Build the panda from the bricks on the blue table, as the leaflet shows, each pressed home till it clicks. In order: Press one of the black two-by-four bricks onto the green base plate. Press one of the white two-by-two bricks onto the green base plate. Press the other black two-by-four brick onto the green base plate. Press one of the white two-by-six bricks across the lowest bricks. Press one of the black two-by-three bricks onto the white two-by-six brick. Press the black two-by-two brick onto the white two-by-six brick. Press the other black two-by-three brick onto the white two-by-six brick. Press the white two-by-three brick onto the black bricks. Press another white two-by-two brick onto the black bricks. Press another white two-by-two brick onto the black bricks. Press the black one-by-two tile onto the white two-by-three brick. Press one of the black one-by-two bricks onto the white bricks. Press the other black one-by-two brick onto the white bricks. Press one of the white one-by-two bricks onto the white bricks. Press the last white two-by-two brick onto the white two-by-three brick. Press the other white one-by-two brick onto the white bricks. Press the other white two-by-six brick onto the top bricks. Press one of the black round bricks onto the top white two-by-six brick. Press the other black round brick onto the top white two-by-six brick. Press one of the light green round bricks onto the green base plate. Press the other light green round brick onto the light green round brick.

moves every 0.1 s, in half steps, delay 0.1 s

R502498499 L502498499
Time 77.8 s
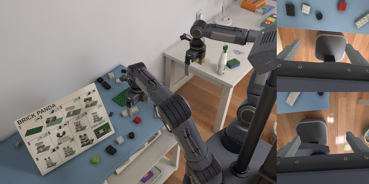C543 R560726535500600500568500574110e632668504 L489742479500600500567500574110e521670409

B503497500
B511489500
B522478500
B531468500
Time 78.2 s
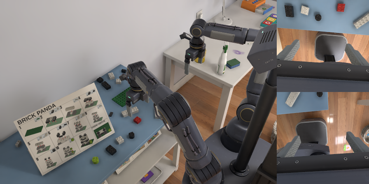C543 R560726538500600500567500574110e632668507 L489742483500600500567500574110e521670412

R502502504 B539461500
B543457500
B544457500
B538461500
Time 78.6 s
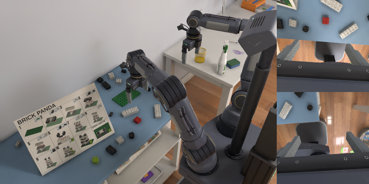C543 R559726562500600500568500574110e631668529 L487743507500600500567500574110e520670434

B533466500
B525475500
B514486500
hold
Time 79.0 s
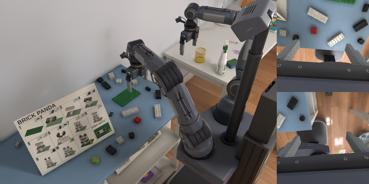C543 R558726580500600500568500574110e631668548 L487742525500600500567500574110e519670453

hold
hold
hold
hold
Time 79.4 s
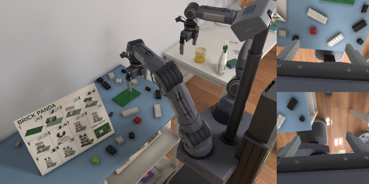C543 R558726580500600500567500574110e631668550 L487742525500600500567500574110e519670455

hold
hold
R493510495500504500497 L495510487500502500496
R484526491500510500500 L488522470500504500487
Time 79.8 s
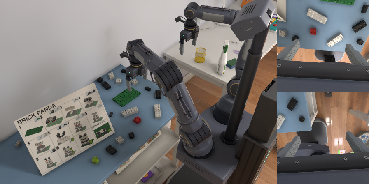C543 R558726580500600500568500574110e631668550 L487743525500600500567500574110e519670455

R468546483500518500490 L475540447500506500500
R455564477500526500480 L466556430500506500475
R443578472500532500500 L460568415500508500500
R435590470500536500490 L455576406500510500488
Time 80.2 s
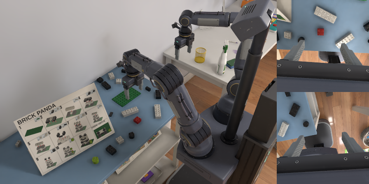C543 R550737576500600500578500563089e626668552 L481752513500600500570500571085e519670450

R433592471501536502500 L454576404501512502500
R432596469501538502490 L453578403501512502487
R434594468501538502500 L457576405500510500500
R432594469501538502488 L458578407500510500490
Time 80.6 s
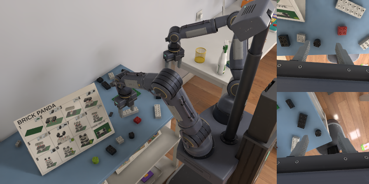C543 R536757570501600500592500540069e611671557 L471769494500600500576500565061e518670444

R433594471501540502500 L460574415500510500500
R436594471501542502494 L467566427500510500500
R445582475501534502500 L478548453
R456572479501526502500 L490534474499502503500
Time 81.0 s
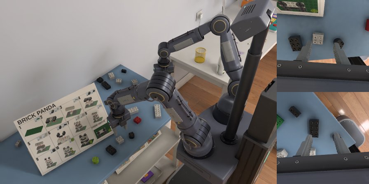C543 R523777564501600500599499512051e591676559 L463784477501600500580499559051e512673443

R473552488499518503500 L497516490
R487532493 L501504497
R496516497500504500500
R500504500
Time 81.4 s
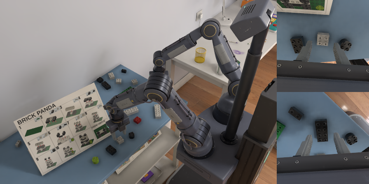C543 R517787562500600500600500502051e581681558 L462787475500600500581500559051e510674443

hold
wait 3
R503498501
R504496500 L504496500
hold
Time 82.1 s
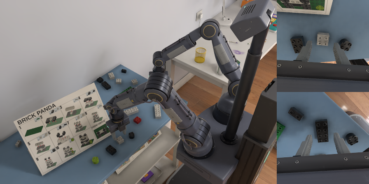C543 R517787562501600500600499501051e580682558 L462787475500600500581500559051e510674443

hold
hold
R500512500
R498524501
R500532500
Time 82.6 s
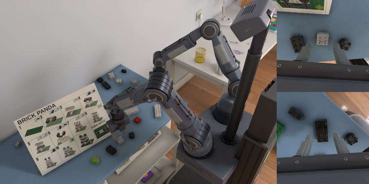C543 R517788562500600500600500501051e580682558 L463787475500600500581500559051e510674443

R500532500499500503500
R502530499
R502524499
R502512499
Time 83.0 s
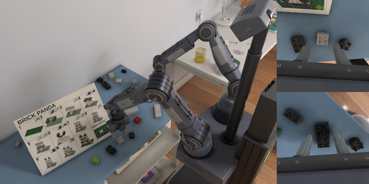C543 R517795562500600500600500501051e576685559 L462787475500600500581500559051e510674443

R502504499500500500460
R503500501500500500460
R502498499500500500460
hold
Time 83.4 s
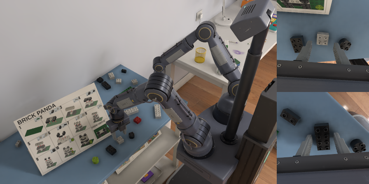C543 R517796562500600500600500501051e575685559 L462787475500600500581500559051e510674443

R502498499
R503498501500500500463
hold
hold
R502496499
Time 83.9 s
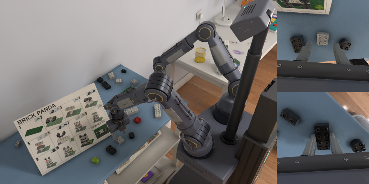C543 R517796562500600500600500501030e575685559 L462787475500600500581500559051e510674443

R500482500500496500500
R496466500501490502500
R474448498501476502500
R451442498500460500500
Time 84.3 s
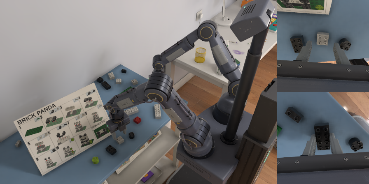C543 R516792562499600500600500506030e577684559 L462787475500600500581500559051e510674443

R418458497499448498500
R399482499500444500500
R382502497500442500500
R382514497501444502500
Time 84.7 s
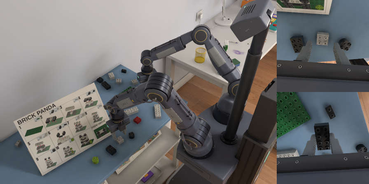C543 R498785561500600500591500542030e570690559 L462787475500600500581500559051e510674443

R395520496501450502500
R417520498501460502500
R444518499501476502500 L503498501
R468518500501488502500
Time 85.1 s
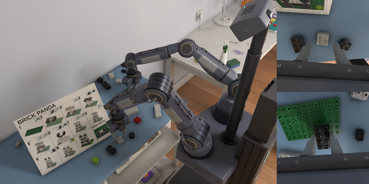C543 R477789561501600500572500569030e554708557 L462787475500600500581500559051e510674443

R487510501501494502500
hold
R500498500
hold
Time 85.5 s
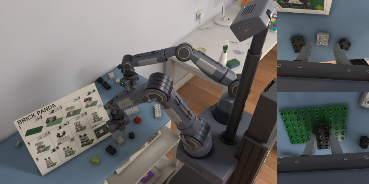C543 R474791561500600500569500572030e550713555 L462787475500600500581500559051e510674443

hold
R502504499
R502508499
R502510499
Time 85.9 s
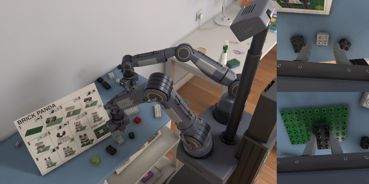C543 R474792560500600500569500572030e550713555 L462787475500600500581500559051e510674443

R503506501
R503502501
R500500500
R501500497
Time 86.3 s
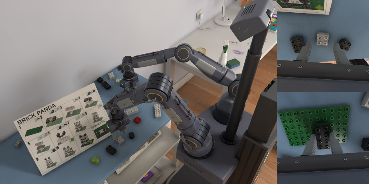C543 R474793561500600500570500572030e549714555 L462787475500600500581500559051e510674443

R503500496
R506500499
R505502502
R504510503
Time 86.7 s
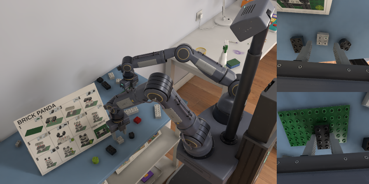C543 R474793560500600500569500572030e549714555 L462787475500600500581500559051e510674443

R504518503
R503524501
R504530503
hold
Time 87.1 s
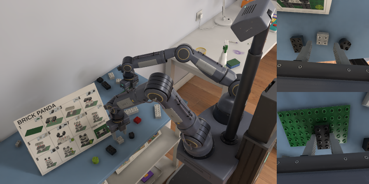C543 R474794560500600500569500572030e549714555 L463787475500600500581500559051e510674443

R504526503
hold
hold
R503512501 L500510500500502500500
R504500498500500500510 L498522501
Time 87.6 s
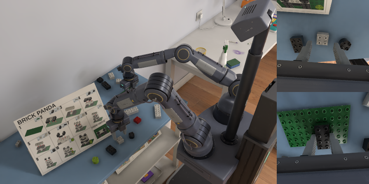C543 R474794560500600500569500572030e549715555 L462788475500600500581500559051e509675444

R504498498 L500532500
L502532499
L503528501500500500500
L503522501
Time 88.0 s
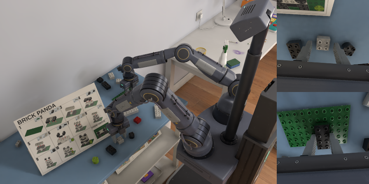C543 R474794560500600500569500572036e549714555 L462794475500600500581500558051e506677445

L503512501
L502502499500500500460
L503498501500502500460
L503498501500500500460
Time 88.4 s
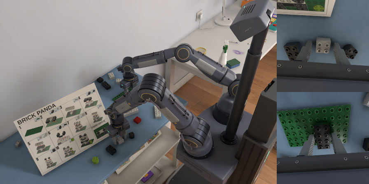C543 R474794560500600500569500572040e549714555 L462796475500600500581500558051e504678447

hold
R503498501
L503498501500500500465
hold
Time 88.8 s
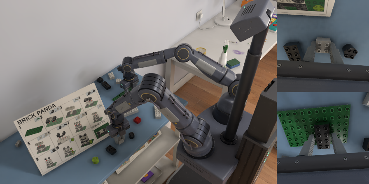C543 R474794560500600500569500572040e549714555 L462796475500600500581500558031e504678447

hold
R503496501 L502496499
R503482501 L501484502501504502500
R503466501500500500507 L501470511501510502500
R514444504502496504500e522468511 L503462535500522500500
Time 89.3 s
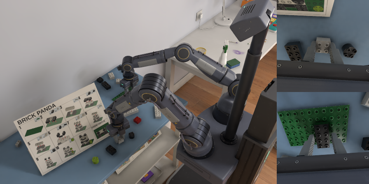C543 R474791560500600500570500572040e550713555 L462794476500600501583500556030e506677446

R529432511505492509529 L504466562498532501500
R551422527511482519500 L506474586498544501500
R568420533516474525540 L508482601500554500500
R583422539517470527532 L506486611502558499500
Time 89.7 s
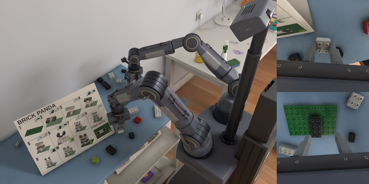C543 R481778564490599506562502578064e559701558 L462788490500600500594500533030e506677449

R587426537517470527535 L505490621500556500500
R584436536516472525500 L505492625500556500500
R571448529517474523509 L508492626501556502500
R553468521511482517500 L506490627503556501500
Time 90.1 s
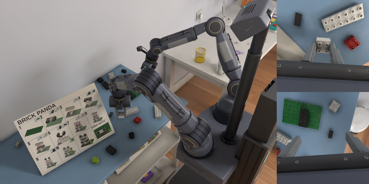C543 R498763571469594514544502590109e586681562 L463787515501600499600499493030e500682460

R536484512505490509500 L506490627501556502500
R517498506 L504494619500556500500
L505496616500558500500
R504500498502500499500 L505498596503550501500
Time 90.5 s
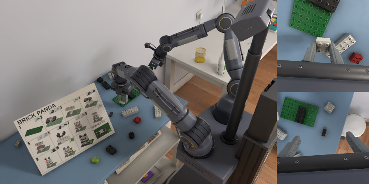C543 R504760574462591515538501593109e598676562 L464785541501600499588499453030e496691476

L506502577503540501500
L503506551501526502500
L501510536501516502500
L501508518
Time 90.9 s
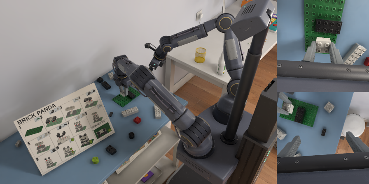C543 R504760574462591516538500593109e598676562 L465786556500600500573500432030e494700488

hold
hold
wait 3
L501500497
hold
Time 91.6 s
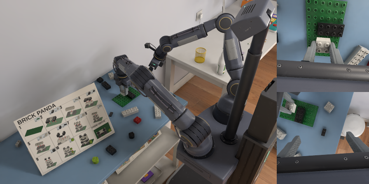C543 R504760574462591515538500593109e598676562 L465787557500600500572500430030e494701489

L501498497
hold
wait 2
L501506497
L501512497
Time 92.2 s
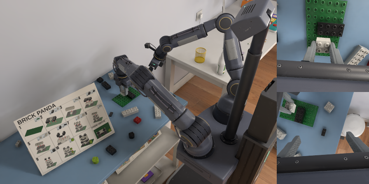C543 R504760574462591515538500593109e598676562 L465787557500600500572500430030e494701489

L502518499
L503520501
L504522498
L504518498
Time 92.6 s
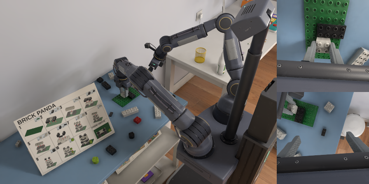C543 R504760574462591515538500593109e598676562 L465791557500600500572500430030e494703490

L504512498
L502506499
L500502500
L499500503
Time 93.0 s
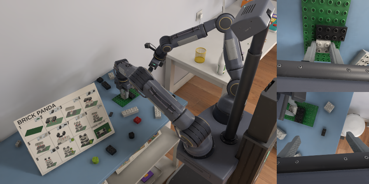C543 R504760574462591515538500593109e598676562 L465794557500600500572500430030e493704490

L500502500
L504502498
L503510496
L503518496
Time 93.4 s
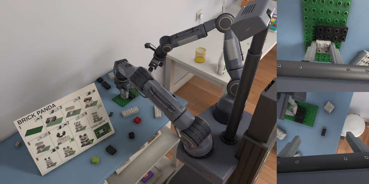C543 R504760574462591515538500593109e598676562 L465794557499600500572501430030e493704491

L503518496499500498500
L503514496
hold
R500498500
hold
L503506496
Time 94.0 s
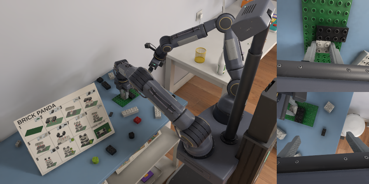C543 R504760574462591516538500593109e598676562 L465795557500600500572500430030e493705491

L501500497500500500510
L501498497
hold
hold
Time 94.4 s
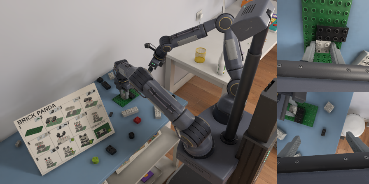C543 R504760574462591515538500593109e598676562 L465795557500600500572500430040e493704491

R504498498 L502494499
R509490500 L502482499
R516478505 L501468497498500501500
R529462507499502498500 L497452486489504506500
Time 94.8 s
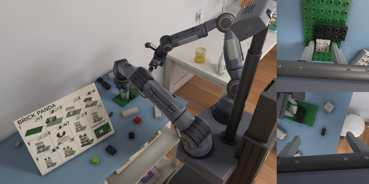C543 R505759574463591515538500593109e599675562 L465793557500600500572500430040e493704490

R539450508 L492444470479508512500
R544446510497502499500 L486446453468512516500
R544450510497502499500 L481454442457516521500
R534470508499502498500 L480462438452518524500
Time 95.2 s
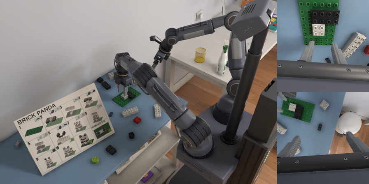C543 R513749576463592515539501592109e608673560 L462782550491598483567494426040e497699491

R523484505 L478462432448520526500
L476460427448520526500
L474458423448520526500
L474458423448518526500
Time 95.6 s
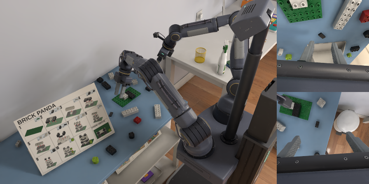C543 R516746578464592515540501592109e613671559 L457774536469583453559478422040e504697496

L475460425448520526500
L477462433447520527500
L479466441450518525500
L483472448457516521500
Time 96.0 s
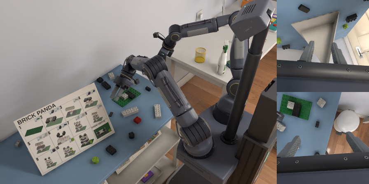C543 R516746577464592515540501592109e613671559 L452766522448554433555460426040e509694499

L485478451467514518500
L489488463475510514500
R504498498 L493496474486506508500
L497500486493502504500
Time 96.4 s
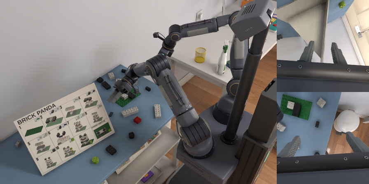C543 R516746577464592515540501592109e613671559 L449763513437532429553451431040e512694500

hold
hold
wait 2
L501500497
R498498496
